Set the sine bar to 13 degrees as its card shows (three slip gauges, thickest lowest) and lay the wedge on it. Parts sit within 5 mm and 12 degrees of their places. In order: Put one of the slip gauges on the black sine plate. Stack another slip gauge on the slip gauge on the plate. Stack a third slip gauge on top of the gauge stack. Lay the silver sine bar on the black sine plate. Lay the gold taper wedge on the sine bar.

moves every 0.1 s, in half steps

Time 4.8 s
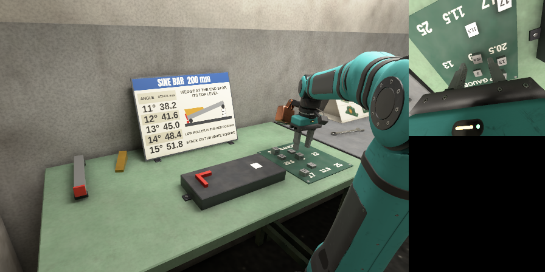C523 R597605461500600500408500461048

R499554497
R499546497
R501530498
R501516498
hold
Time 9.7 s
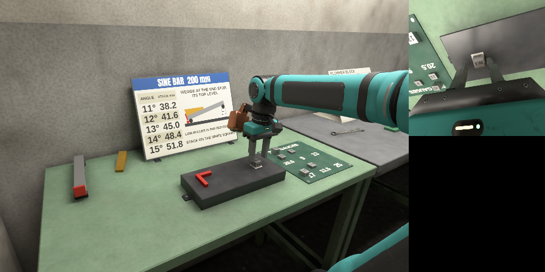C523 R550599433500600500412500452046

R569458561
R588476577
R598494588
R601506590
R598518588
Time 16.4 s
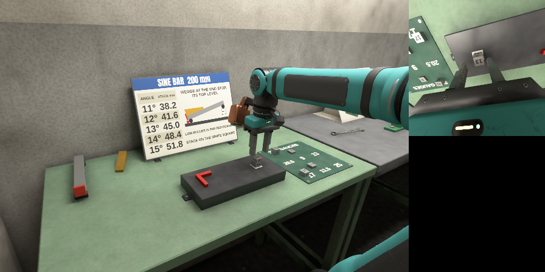C523 R550593432500600500412500452047

R595474523
R615494527
R622506531
R625512530
R625520530
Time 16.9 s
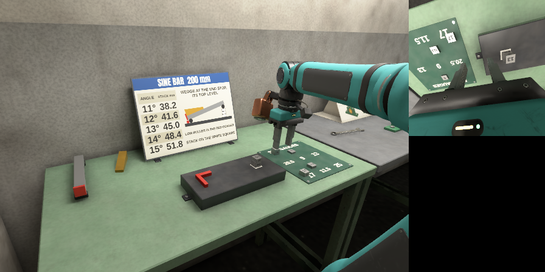C523 R572591437499600500412499452047

R625526530
R621532528
R613538528
R599542523
R577546517
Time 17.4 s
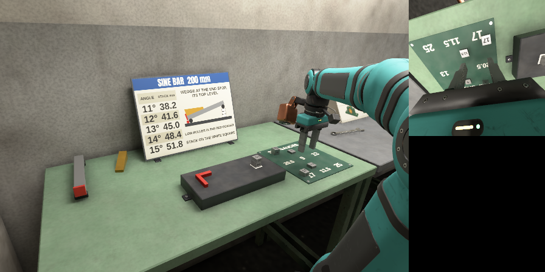C523 R596598443499600500412499452047

R553546511
R531538506
R515528501
hold
hold
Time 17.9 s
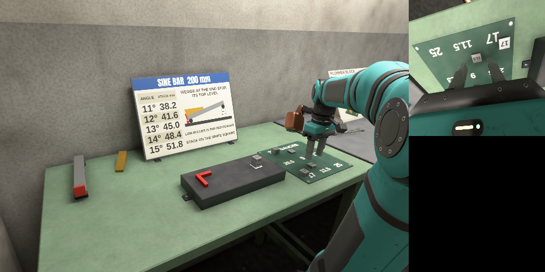C523 R602605445500600500412500452047

hold
R501500498
hold
hold
R501512498
R501526498
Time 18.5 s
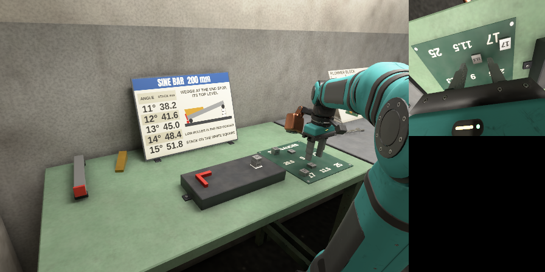C523 R602607445500600500412500452047

R501540498
R502544501
R501536498
R501524498
R501512498
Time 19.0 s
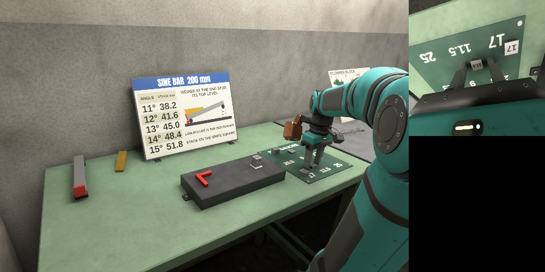C523 R603614445500600500412500452047

hold
hold
hold
R501498498500500500460
R501496498500500500460
R499480497500500500464
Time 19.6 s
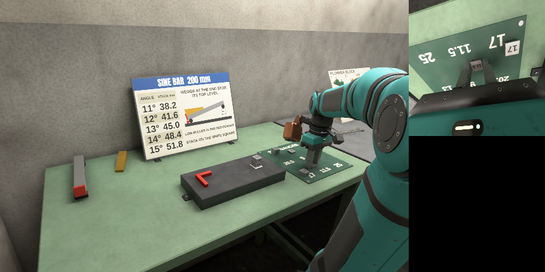C523 R603615445500600500412500452023

R496460495
R472440489
R443430483
R412428477
R393434471
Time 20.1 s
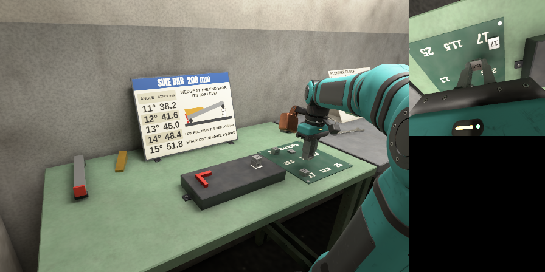C523 R595604443501600500412501452023

R383438468
R377444467
R375450466
R372456467
R374464468
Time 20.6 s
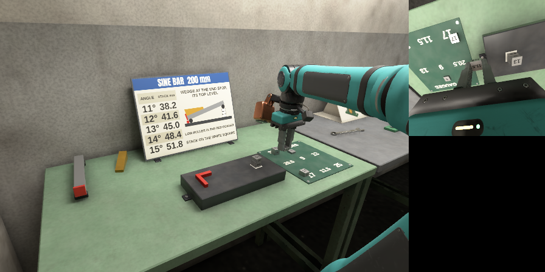C523 R569592437501600501412501452023

R383474468
R401490473
R420504479
R449514486
R474516493
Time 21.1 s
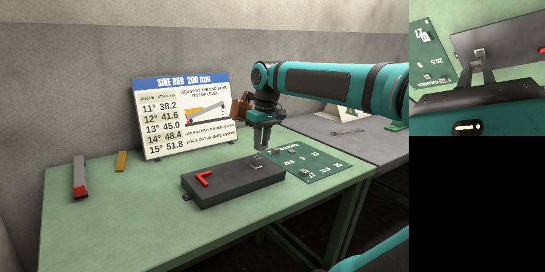C523 R549591431501600500412501452023

R490512497
hold
hold
hold
hold
R503508499
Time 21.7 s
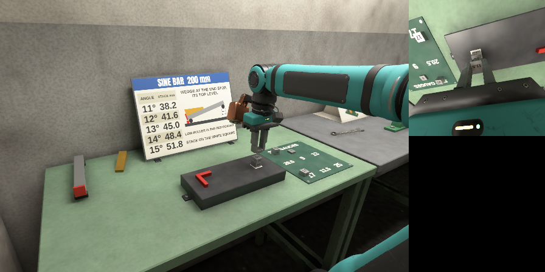C523 R548592431500600500412500452023

R503516499
R503522499
R500522500
R500516500
R500512500
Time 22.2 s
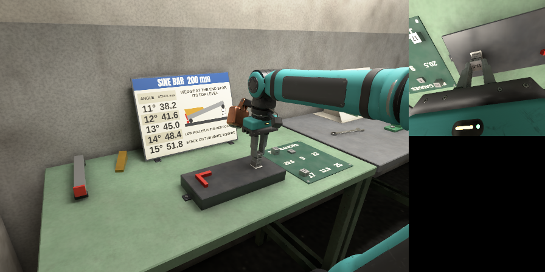C523 R548597431500600500412500452023

hold
hold
hold
R501500498500500500521
hold
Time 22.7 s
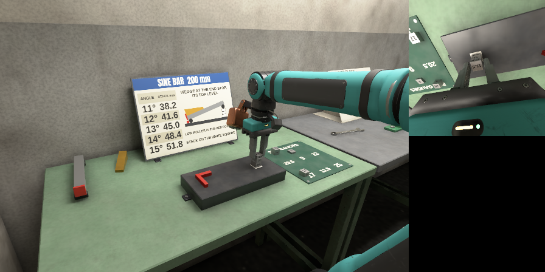C523 R548598431500600500412500452042

hold
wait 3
R501480498
R494462499
R462452495
R424456493500500500503
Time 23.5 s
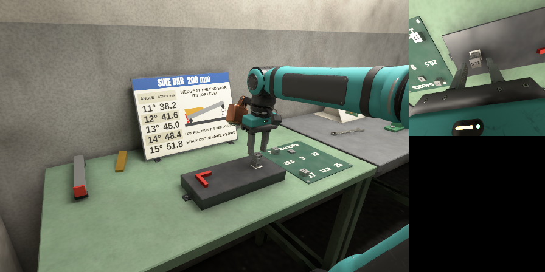C523 R546593431500600500412500452044

R392466489500502500500
R373474485
R365480484
R361482484499502502503
R361484484
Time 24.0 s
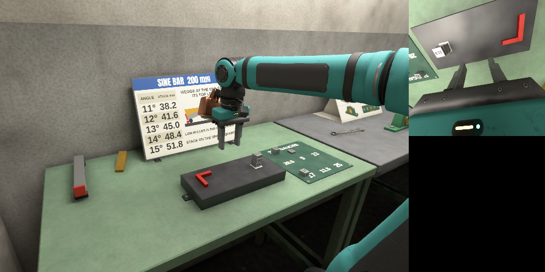C523 R521587429501600501412501453050

R361484484
R362484483
R362486483499502502503
R360490482
R360492483
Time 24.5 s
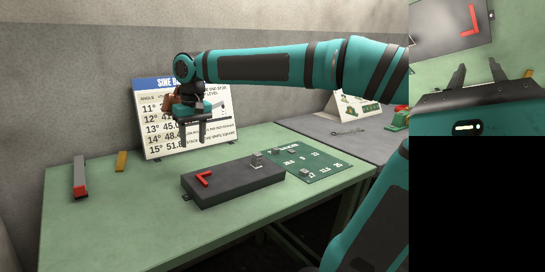C523 R492585426501600500411501454053

R360494483
R360494484
R362496484499502502500
R362500485
R362502485
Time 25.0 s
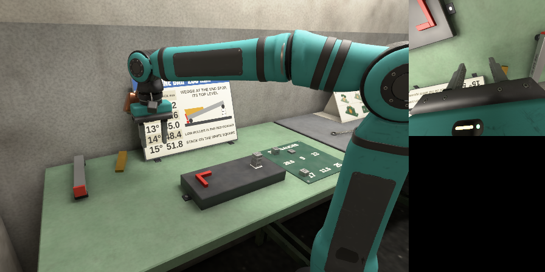C523 R462584422501600500411501454053

R360504484499502502500
R360504485
R362506484
R362508485
R364508486501502503500
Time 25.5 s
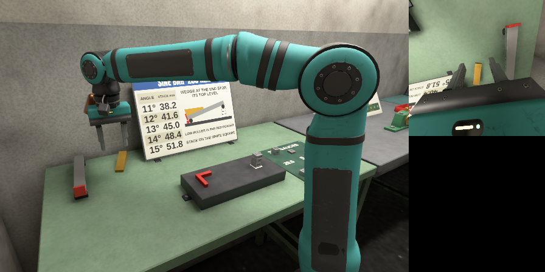C523 R433585419501600500411501455053

R369510486
R379514487
R403524488
R430532492
R461530494
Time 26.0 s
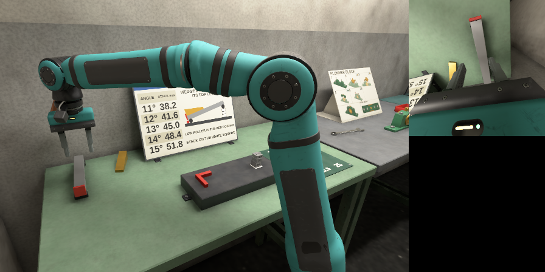C523 R410589417500600501410501456053

R483524498
R496512500
hold
R502500501
hold
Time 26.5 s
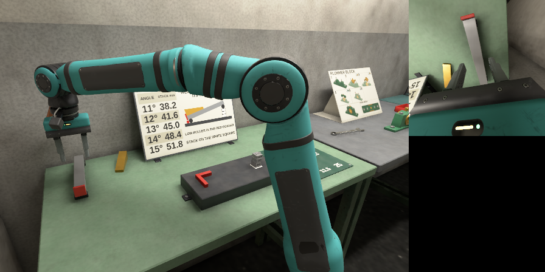C523 R406593416500600500410500456053

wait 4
R504496502
hold
hold
hold
R499508506
R495522515
R490540524
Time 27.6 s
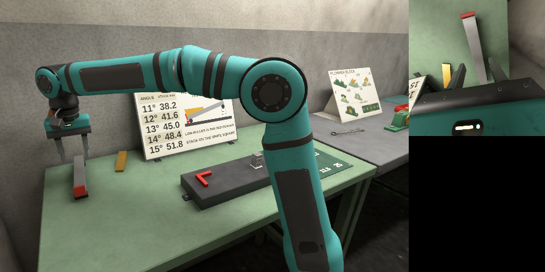C523 R406594418500600500410500456053

R488552528500502500500
R492562525
R497566516
R498560508
R501552503
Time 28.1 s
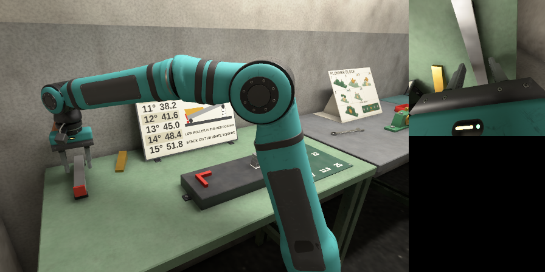C523 R404607422500600500410500457053

R502536501
R502522501
hold
R503502499
hold
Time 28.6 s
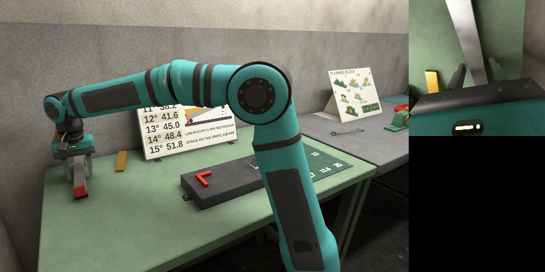C523 R404613422500600500410500457053

hold
hold
R504498502500500500460
R504494502500500500460
R504480502500500500460
R508462502500502500471
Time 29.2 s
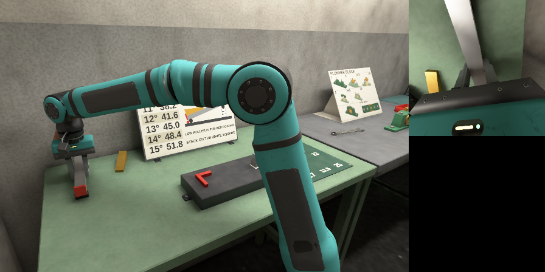C523 R404613422500600500410500457029

R531442500502510501500
R561430498504520502500
R589428497505530503500
R607438498506536502500
R616448499506540502500
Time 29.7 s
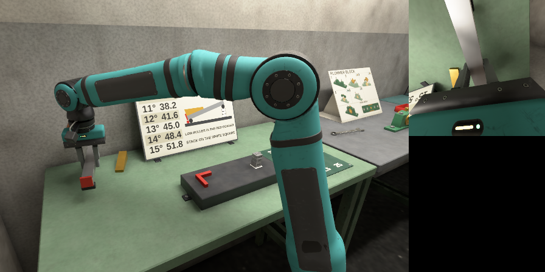C523 R414603422499600503405500468030

R618456498504540501500
R621458496506540501500
R621460497506540499500
R622460497506542499500
R623462496506542498500
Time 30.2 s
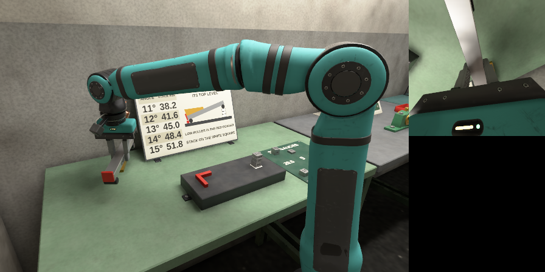C523 R438596422500600507400500498030

R622464497506542500500
R624466497506540500500
R624468496506540497500
R625468497506542497500
R624470496505542497500
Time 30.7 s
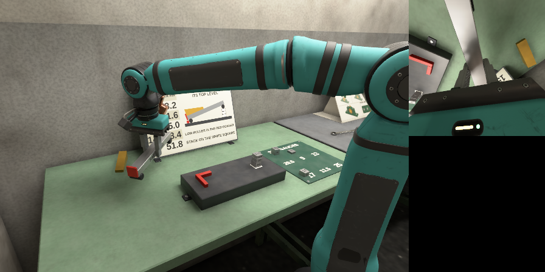C523 R466591421504599512405500532030

R626472497505542496500
R625476495505542496500
R625478494505542496500
R624480496505542496500
R625482495504542495500
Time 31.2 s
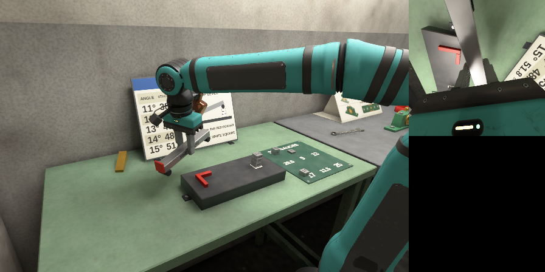C523 R493588420510599513420500560030

R624482494504542495500
R626484493504542495500
R621486494503540495500
R614490493504538496500
R595500494504532496500
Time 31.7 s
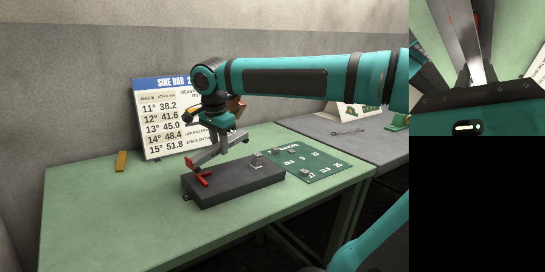C523 R516587420516598512439500579030

R573508495504526495500
R545512498
R523510499
R508504499
hold
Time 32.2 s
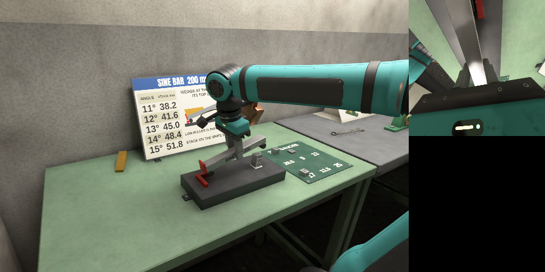C523 R528591419520597511451500587030

hold
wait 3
R501490498500502500500
R500492497
hold
hold
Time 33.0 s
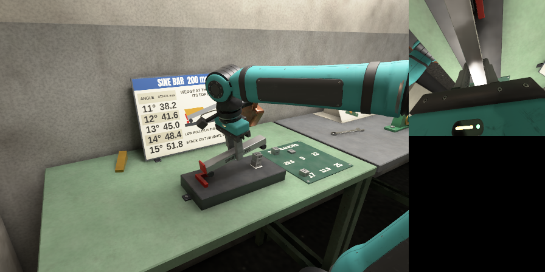C523 R528591419520597511452500588030

hold
R498500499
R498512499
R496520499
R494520501500498500500
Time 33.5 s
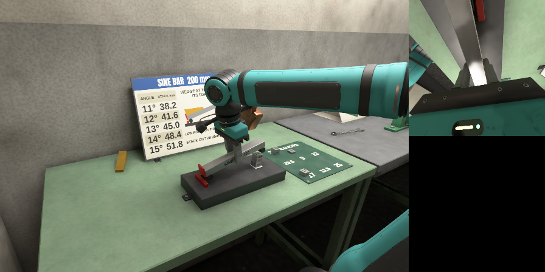C523 R527595419520597511452500588030

R494514501
R496508499
hold
hold
R498494499
hold
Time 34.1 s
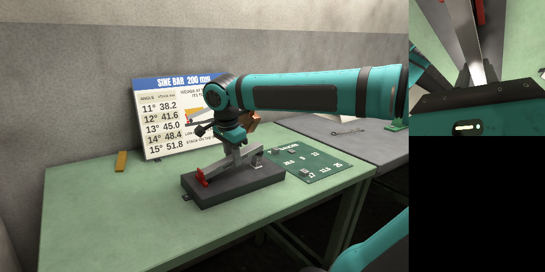C523 R527597419520597511451500587030

hold
R501502498500500500520
hold
hold
hold
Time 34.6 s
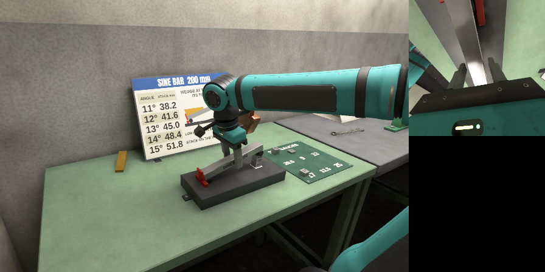C523 R527598419520597511451500587050

hold
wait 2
R501480498
R498460499
R486438502501494498500
R467428508502488497500
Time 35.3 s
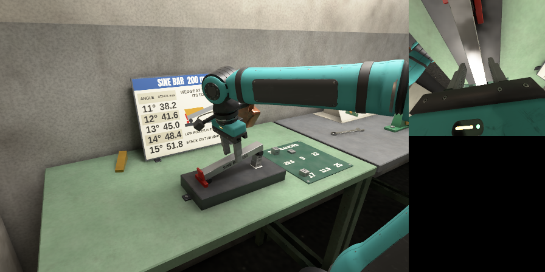C523 R525591420520597512450500586050

R433444518505474494500
R401466525506464492500
R378486532509456489500
R368496532510452490500
R365500534510450491500
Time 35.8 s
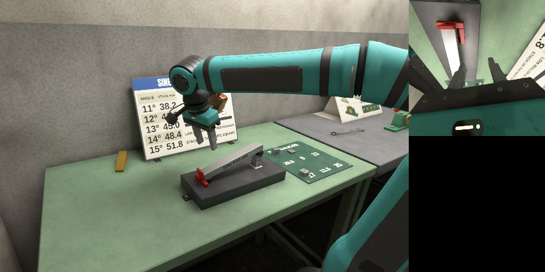C523 R503585426522595523428500569050

R365504532511450491503
R364506534512450492500
R363510533511452494500
R364514534511452495500
R363518534514452497500
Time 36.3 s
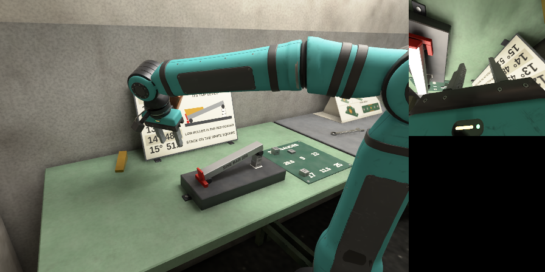C523 R475587433517591537408501540053

R364522533514450498500
R364526534514450499500
R365530533514452498500
R367532532514452500500
R372534530514454501500
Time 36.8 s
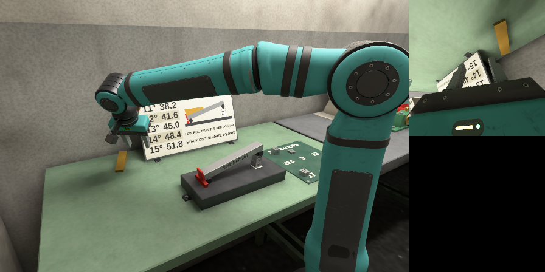C523 R446593440504587549400501506053

R384536528512458501500
R408542522510466502500
R435544518507476504500
R463538509505486504500
R483528505
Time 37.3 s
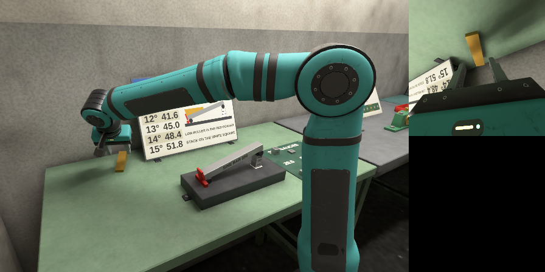C523 R430602444493584554401501487053

R497514501
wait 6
R504498502
hold
hold
hold
